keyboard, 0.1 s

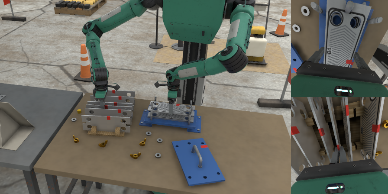R -229 929 1370, 0 100 -1, -7 -1 -100, 4. L 162 930 1383, 0 100 0, 19 0 98, 99. Base. Camera 1879, 1 53 85, 100 -1 0

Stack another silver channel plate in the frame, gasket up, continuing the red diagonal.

R> x4 L> f10 x10
